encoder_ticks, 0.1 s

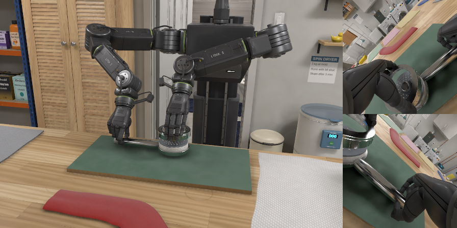R joints 102 61 -124 111 48 -49 74, 538 -277 20, 0 0 -100, 100 -5 0, 12, tips 13 21 91, 15 54 92, 6 38 53, -8 35 47, -18 35 43. L joints 101 -2 -110 84 64 -67 91, 542 -117 77, 0 0 -100, -100 8 0, 81, tips 13 10 103, 18 -95 100, 3 -96 102, -11 -93 101, -24 -89 85. Torso joints 696. Camera 1423 20 446, -93 -15 -33, -17 99 2
3210,2739,640,3310,2594,1496,2887,12,13,21,91,15,54,92,6,38,53,-8,35,47,-18,35,43,3193,2031,794,3001,2775,1286,3086,81,13,10,103,18,-95,100,3,-96,102,-11,-93,101,-24,-89,85,696

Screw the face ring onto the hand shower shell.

3209,2739,640,3309,2592,1497,2888,0,15,38,83,18,37,81,6,38,53,-8,36,47,-18,34,43,3191,2030,795,2995,2782,1286,3077,78,10,-17,105,17,-78,105,4,-86,104,-9,-84,103,-24,-89,85,696
